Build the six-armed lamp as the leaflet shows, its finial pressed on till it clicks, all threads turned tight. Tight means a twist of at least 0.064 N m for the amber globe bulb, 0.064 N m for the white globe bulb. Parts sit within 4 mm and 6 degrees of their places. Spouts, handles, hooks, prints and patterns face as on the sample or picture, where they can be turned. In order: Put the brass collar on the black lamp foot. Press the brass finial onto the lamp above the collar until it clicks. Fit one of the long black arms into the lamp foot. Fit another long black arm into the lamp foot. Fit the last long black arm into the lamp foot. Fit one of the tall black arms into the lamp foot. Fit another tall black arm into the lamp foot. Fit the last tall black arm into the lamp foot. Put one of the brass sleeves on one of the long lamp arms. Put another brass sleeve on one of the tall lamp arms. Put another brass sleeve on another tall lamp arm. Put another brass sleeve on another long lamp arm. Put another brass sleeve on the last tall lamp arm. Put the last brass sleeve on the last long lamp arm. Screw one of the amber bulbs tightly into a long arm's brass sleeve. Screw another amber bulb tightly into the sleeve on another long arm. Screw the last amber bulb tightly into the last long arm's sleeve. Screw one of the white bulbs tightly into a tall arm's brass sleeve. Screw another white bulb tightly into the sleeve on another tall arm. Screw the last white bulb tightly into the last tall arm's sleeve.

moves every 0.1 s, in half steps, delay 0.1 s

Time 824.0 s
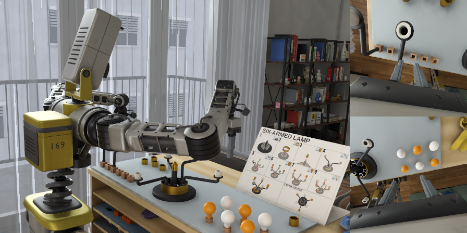C510 R542588557500600500563500422060e520560494 L439618681498600498563500422028e370559691

L481502515
hold
hold
hold
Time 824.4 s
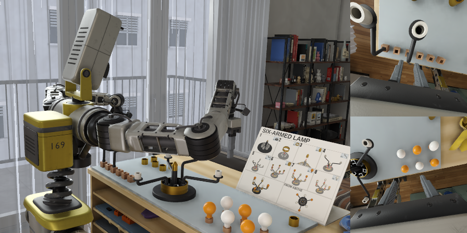C510 R542588557500600500563500422060e520560494 L435618683497600498562500422028e364560690

L500516500498500500500
L500534500
L500550500
L500556500
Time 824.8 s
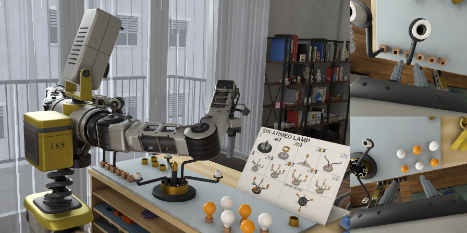C510 R542588557500600500563500422060e520560494 L435623683498600497562499422028e364561690

L500546500
L500530500500500500500
L500514500
hold
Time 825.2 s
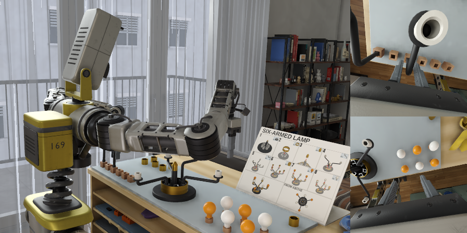C510 R542588557500600500563500422060e520560494 L435632683497600497562500422028e366564690

hold
L500500500500500500472
hold
hold
hold
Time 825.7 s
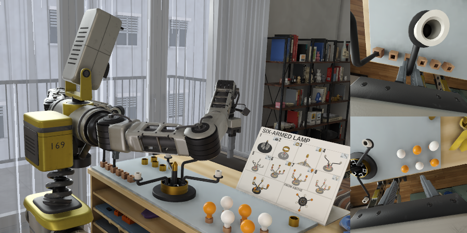C510 R542588557500600500563500422060e520560494 L435632683497600497562500422011e366564690

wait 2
L500486500e502488498
L500472500
L500458498
L503452496500498500500
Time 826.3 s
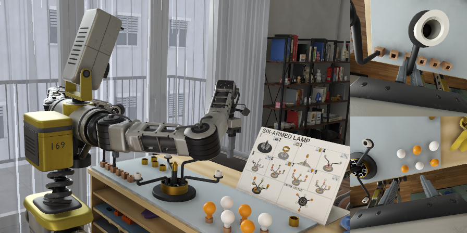C510 R542588557500600500563500422060e520560494 L435628683497600497562500422011e365562690

L512454488500486500500
L526460476500472500500
L545472456502456500500
L562484441502440500500
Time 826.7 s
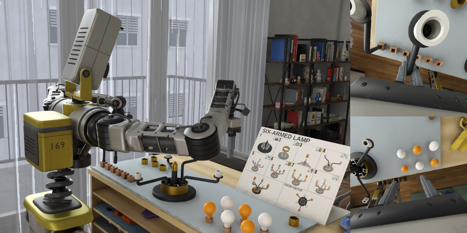C510 R542588557500600500563500422060e520560494 L439619679497600497574500432011e371559691

L569490432500430500500
L571488432500426498500e584474505
L569488432500426498500
L569488432502426498500
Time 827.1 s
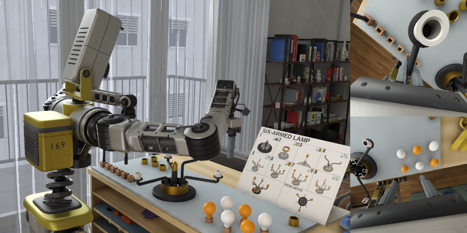C510 R542588557500600500563500422060e520560494 L452616666499600497596501472011e385555693

L572490430502426500500
L572488430500426500500
L569488432500428500500e592480470
L569488434502428500500e589474461
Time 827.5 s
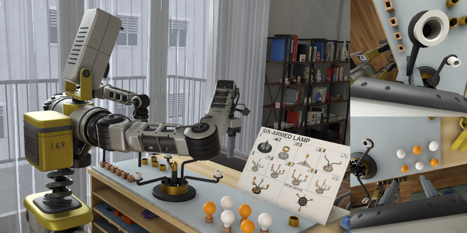C510 R542588557500600500563500422060e520560494 L468614651500600498596501527011e407551689

L569488432502426500500
L569488432502426498500
L565488435500430498500
L560490442500438500500
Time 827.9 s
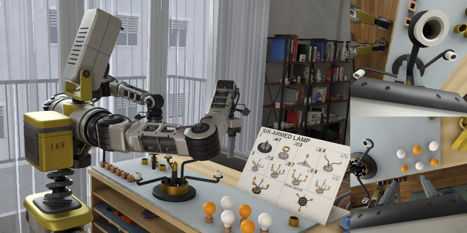C510 R542588557500600500563500422060e520560494 L483611636500600500567500574011e426546679

L543492456500454500500
L526494474500470500500
L512498490500486500500
L505500497500496500500
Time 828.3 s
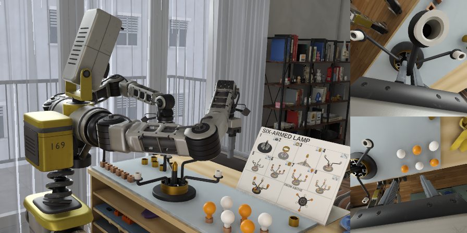C510 R542588557500600500563500422060e520560494 L493609626500600500536500593011e437544670

L500500500
hold
hold
hold
L500514500
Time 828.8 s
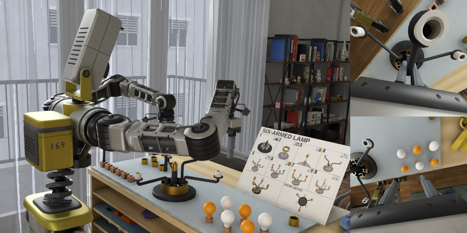C510 R542588557500600500563500422060e520560494 L494610625500600500535500594011e437545670

L500528502
L500538502
L500538502
L500530500
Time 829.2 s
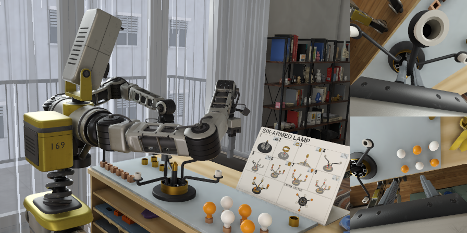C510 R542588557500600500563500422060e520560494 L494616626500600500535500594011e438547670

L500524500
L500524500
L500528500
L500534500
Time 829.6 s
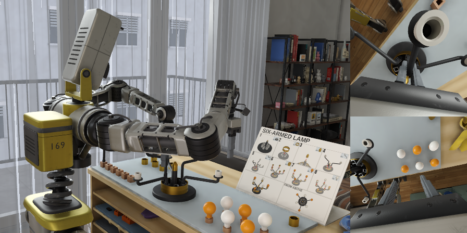C510 R542588557500600500563500422060e520560494 L494621626500600500535500594011e439550670

L500540500
L500538500e507514497
L500532500e504512499
L500522500e502510500
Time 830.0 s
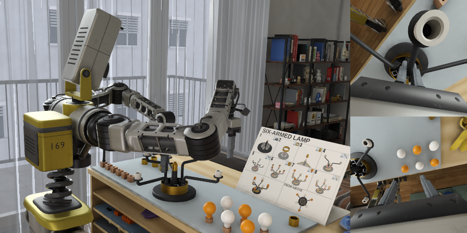C510 R542588557501600500563500422060e520560494 L494627626500600500535500594011e440553670

Le502506498
hold
hold
L500510500
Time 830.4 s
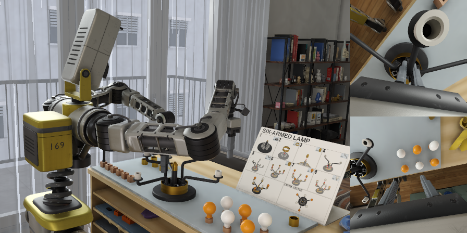C510 R542588557501600500563500422060e520560494 L494627626501600500535500594011e440552670

L500502500
L500500500
L500500500500500500511
hold
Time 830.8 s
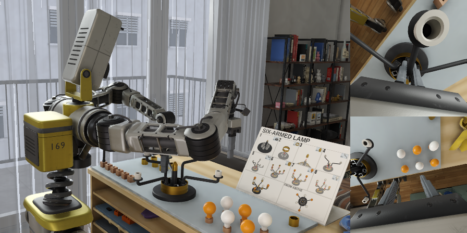C510 R542588557500600500563500422060e520561494 L494627626500600500535500594011e440552670

hold
hold
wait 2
L500484500
L500464502
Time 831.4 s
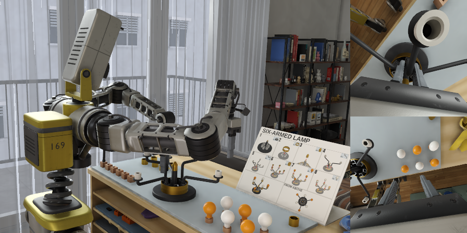C510 R542588557500600500563500422060e520560494 L494626626500600500535500594022e440552670

L500436502
L498416502
L486412512500496500500
L471422528500490500500
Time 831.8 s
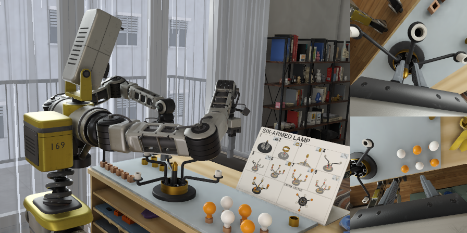C510 R542588557500600500563500422060e520560494 L492609627501600500534500594022e436544671

L454448548500482502500
L440476564500476502506
L432500572500472502500
L430510574500470502500
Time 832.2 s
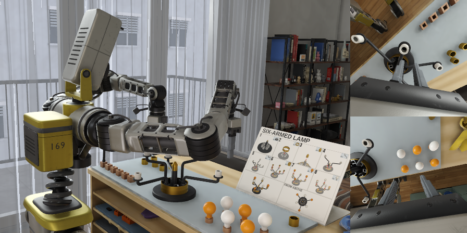C510 R542588557500600500563500422060e520560494 L482602638500600500520500598028e425540678

L430512572502472502500e415504539
L428512572502472502500e412506533
L430512572500472502500e409512528
L430514574500472502500
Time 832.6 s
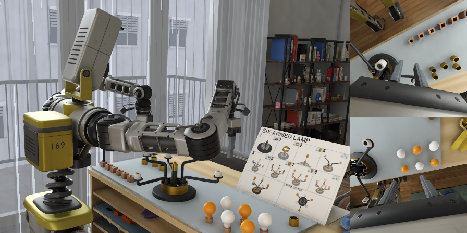C510 R542588557500600500563500422060e520560494 L464605656499600500495500600028e401543689

L430512574500472502500
L430512572500472502500
L430512572502472502500
L430512572502472502500
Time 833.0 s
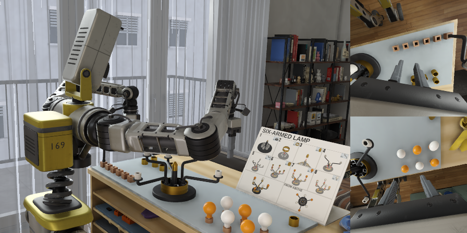C510 R542588557500600500563500422060e520560494 L451607670499600499476501597028e385547691

L428514574500472502500
L430514574500472502500
L430512572500472502500
L430514572500472502500
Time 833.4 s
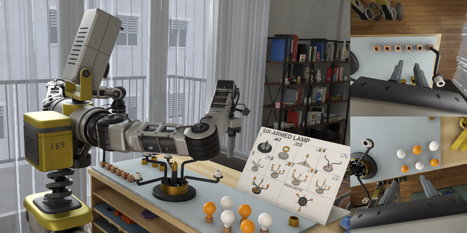C510 R542588557500600500563500422060e520560494 L435610687498600499456500590028e366555690

L433520569500472502500
L440526562500476502500
L459528542502484502500
L480526523502492500500
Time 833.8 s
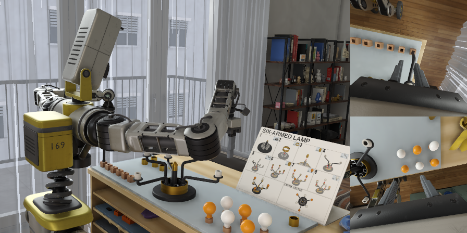C510 R542588557500600500563500422060e520560494 L420616702497600497439500579028e352562685

L495516509500496500500
hold
L500500500
hold
L500502500
L500516500502502500500
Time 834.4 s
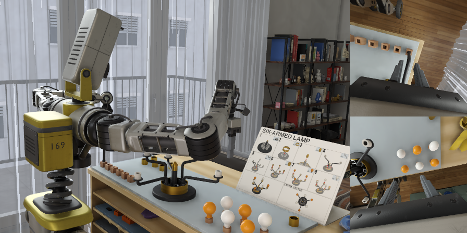C510 R542588557500600500563500422060e520560494 L419618703497600497437500578028e352563684

L500532500
L500550500
L500558500
L500548500
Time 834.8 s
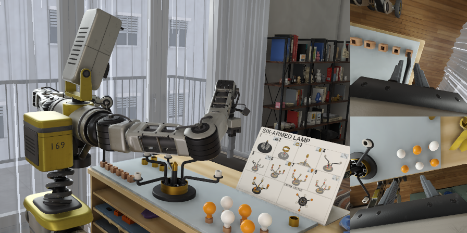C510 R542588557500600500563500422060e520560494 L419625703497600498438500578028e352563684

L500530500
L500514500
Le500494498
hold
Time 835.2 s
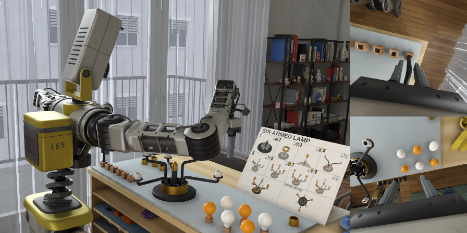C510 R542588557500600500563500422060e520560494 L419632703497600498438500578028e353564685

L500498500500500500472
hold
L500500500
hold
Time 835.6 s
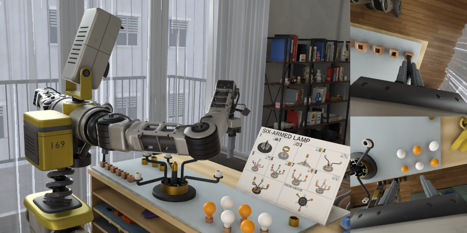C510 R542588557500600500563500422060e520560494 L419632703497600498438500578011e353563685

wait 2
L500486500
L500470500
L500456500
L502446498
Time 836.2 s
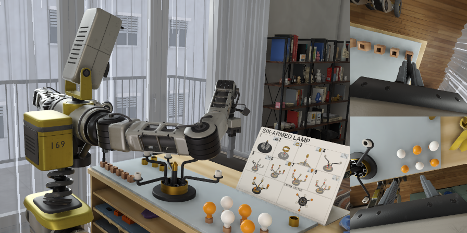C510 R542588557500600500563500422060e520560494 L419629703497600498438500578011e352563685

L509428491500506500500
L521416479500514500500
L539426459500528500500e529470511
L556444442500538500500
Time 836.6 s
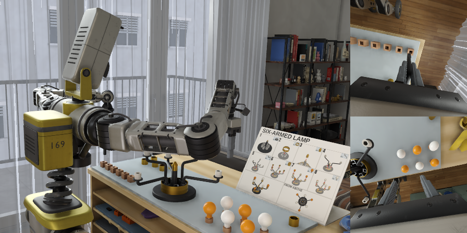C510 R542588557500600500563500422060e520560494 L423612699497600498444500583011e355559686

L565460431500544498500
L570476426500548498500
L572482424500550498500
L572480424498550500500
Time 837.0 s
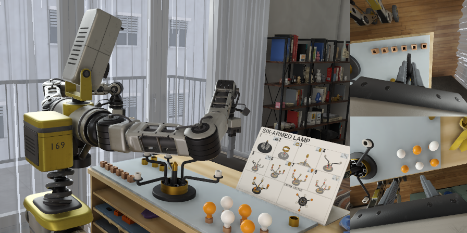C510 R542588557500600500563500422060e520560494 L435604686497600500471499596011e365553689

L572480424498548500500
L572480424498548498500e589462500
L570480426498548498500e588462493
L570478426500548498500e589468487
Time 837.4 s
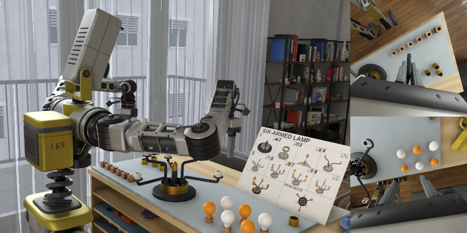C510 R542588557500600500563500422060e520560494 L451600669497600500509500600011e384545690

L572480424500550498500e592474482
L572480424498550498500e591478476
L572480424498548498500e590482469
L572480426498548498500e589486463
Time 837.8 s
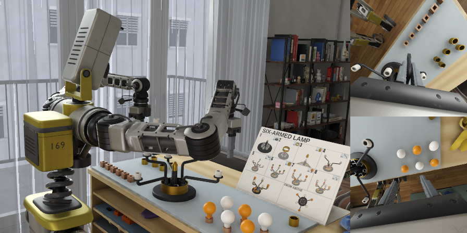C510 R542588557500600500563500422060e520560494 L467596652498600501546500589011e405538686

L572478426498548498500
L570478424498548498500
L570480424498550500500
L572482424498550500500
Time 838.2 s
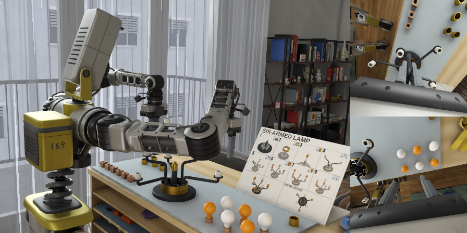C510 R542588557500600500563500422060e520560494 L483591635499600501575500566011e424536677

L572484424500548498500
L570492426500548498500
L560520436498542498500
L548550451498534498500
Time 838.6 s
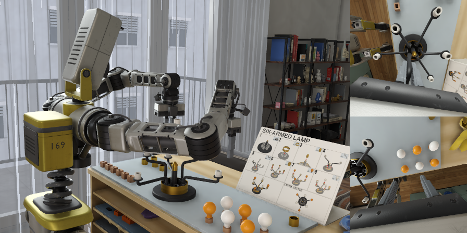C510 R542588557500600500563500422060e520560494 L501588617499600500596501529011e445539658

L529578472498520498500e530536478
L512590486498508500500e517538495
L505574497500502500500
L500546500
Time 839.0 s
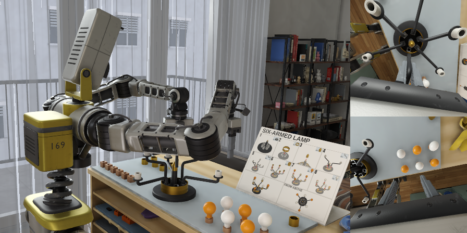C510 R542588557500600500563500422060e520560494 L506603611500600500599500517011e449545655

L500522500
hold
hold
hold
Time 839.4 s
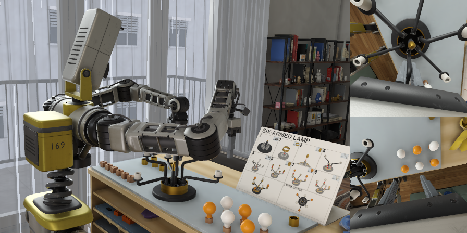C510 R542588557500600500563500422060e520560494 L506610611500600500599500517011e450548655

L498512500
L498528500500502500500
L500536502
L498538500
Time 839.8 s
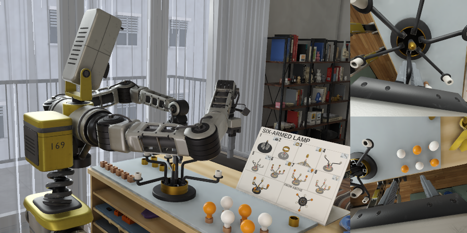C510 R542588557500600500563500422060e520560494 L506614611500600500599500516011e450550656

L498530498
L500524500
L500524500
L500528500
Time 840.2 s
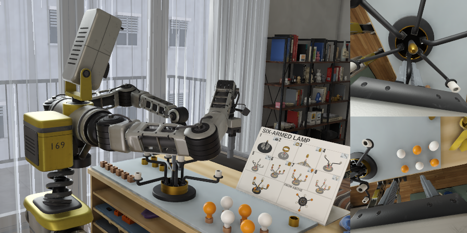C510 R542588557500600500563500422060e520560494 L506620611500600500599500516011e451553656

L500532500
L500540500
L500538500
L500532502
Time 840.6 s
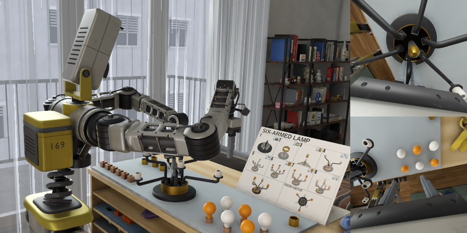C510 R542588557500600500563500422060e520560494 L506627611500600500599500516011e452557656

L500522502
hold
hold
L500510502
L498500502
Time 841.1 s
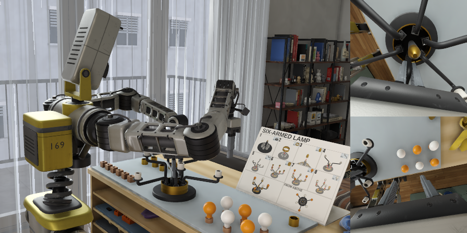C510 R542588557501600500563500422060e520560494 L506627611500600500599500516011e452557656

hold
L500498500500500500511
hold
hold
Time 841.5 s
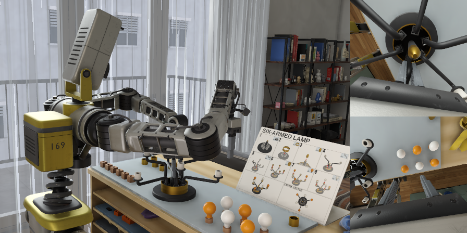C510 R542588557500600500563500422060e520560494 L506627611500600500599500516022e451557656

L500500500
hold
hold
L500484500
L500464502
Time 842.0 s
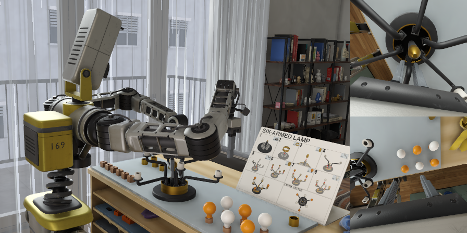C510 R542588557500600500563500422060e520560494 L506626611500600500599500516022e451556656

L500438502
L497424506
L494440525500504500500
L490468551500508500500
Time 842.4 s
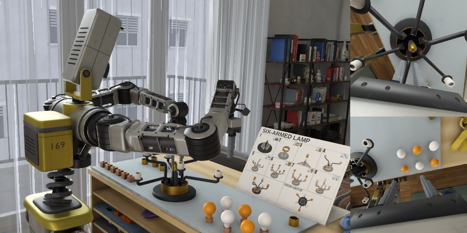C510 R542588557500600500563500422060e520560494 L505612613500600500599500515022e449550658

L486488577500514500500
L483500595500516500500
L482506602500516502500
L482506604500518502528
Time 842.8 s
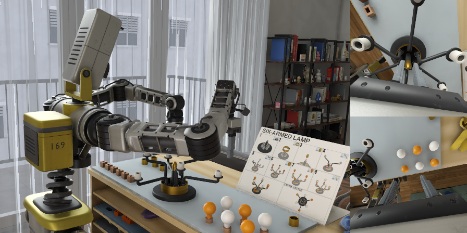C510 R542588557500600500563500422060e520560494 L502611633500600500600500503022e440550669

L482504604500518500500e453502545
L480504602500516500500
L480504602500516500500
L480506602502518500500
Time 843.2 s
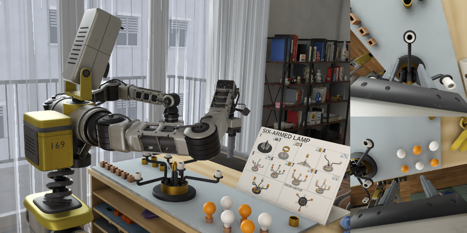C510 R542588557500600500563500422060e520560494 L498612656500600499600500490050e429552679

L482504602502518500500
L482504602500516500500
L482510602500516500500
L483520599500516500500
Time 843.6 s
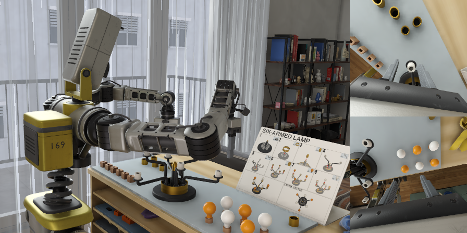C510 R542588557500600500563500422060e520560494 L493613679500600499597500477050e422554684

L485544585500516500500
L487568569502512500500
L492586541502506500500
L497590518
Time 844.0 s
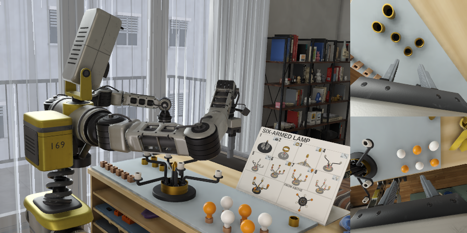C510 R542588557500600500563500422060e520560494 L491627694500600500595500469050e420562686

L499572504500502498500
L500546502
L500522500
hold
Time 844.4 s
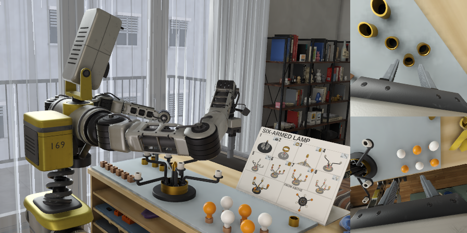C510 R542588557500600500563500422060e520560494 L490638694500600500595500468050e420568686

hold
hold
L500510500
L500522500
L500534500
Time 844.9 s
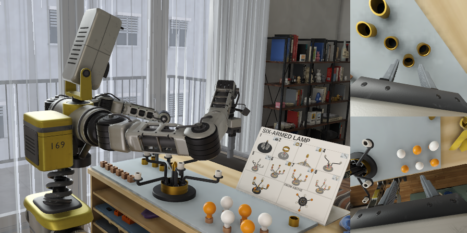C510 R542588557500600500563500422060e520560494 L491639694500600500595500468050e420568686

L502536500502498502500
L500532498
L500522498500500500500
L500510500
